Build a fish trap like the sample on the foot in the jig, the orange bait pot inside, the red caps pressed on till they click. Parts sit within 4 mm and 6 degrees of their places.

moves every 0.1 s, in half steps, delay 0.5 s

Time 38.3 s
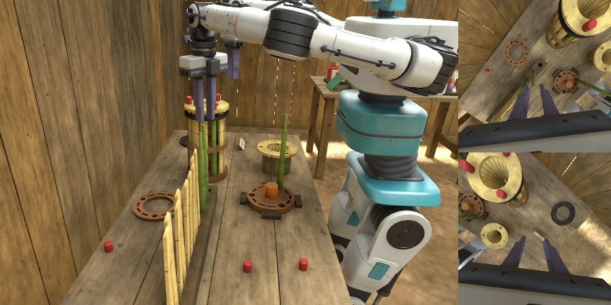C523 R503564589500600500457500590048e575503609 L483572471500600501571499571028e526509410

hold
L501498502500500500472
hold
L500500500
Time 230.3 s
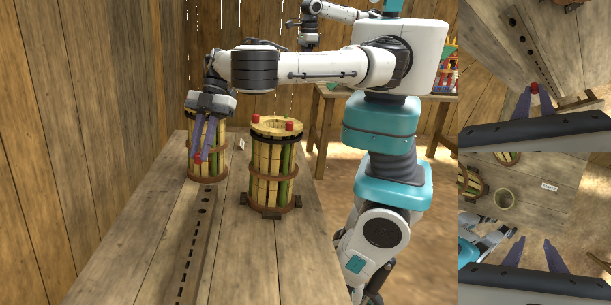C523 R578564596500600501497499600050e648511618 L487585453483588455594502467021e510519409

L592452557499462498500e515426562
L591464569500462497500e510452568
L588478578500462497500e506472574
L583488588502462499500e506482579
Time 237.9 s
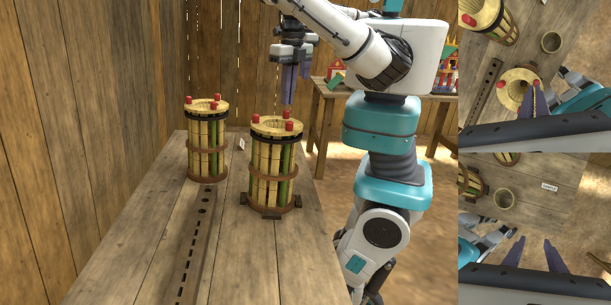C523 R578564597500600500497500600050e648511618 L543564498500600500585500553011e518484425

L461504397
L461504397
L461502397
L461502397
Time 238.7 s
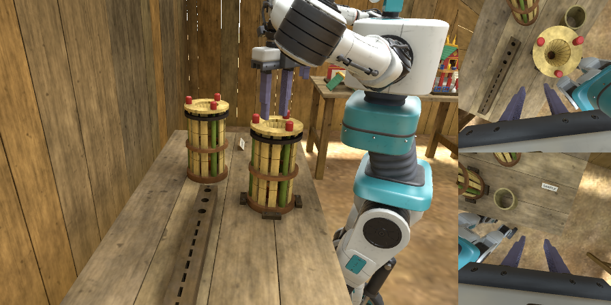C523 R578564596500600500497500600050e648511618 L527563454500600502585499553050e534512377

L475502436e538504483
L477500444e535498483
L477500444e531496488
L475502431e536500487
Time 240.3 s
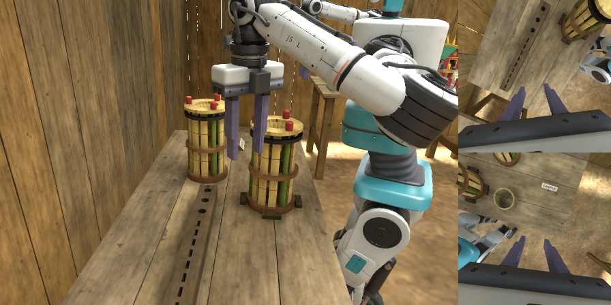C523 R578564596500600501497499600050e648511618 L508564402500600500585500553050e563528361

hold
hold
hold
hold
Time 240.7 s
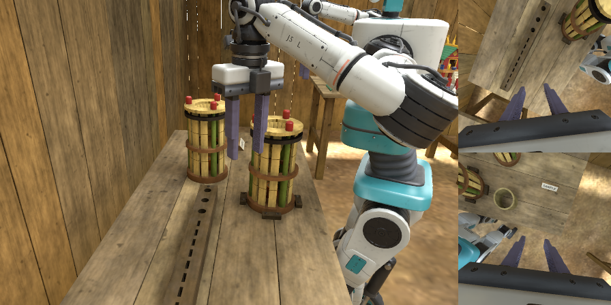C523 R578564596500600501497499600050e648511618 L508564402500600500585500553050e562528361

hold
hold
hold
hold
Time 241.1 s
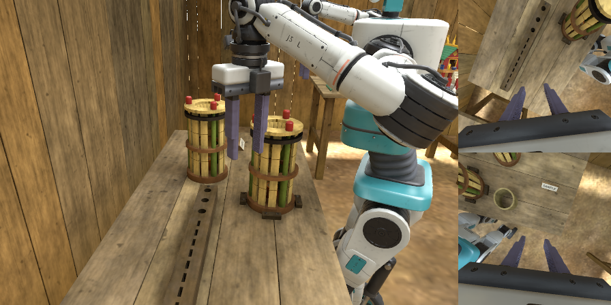C523 R578564596500600501497499600050e648511618 L508564402500600500585500553050e562528361

done
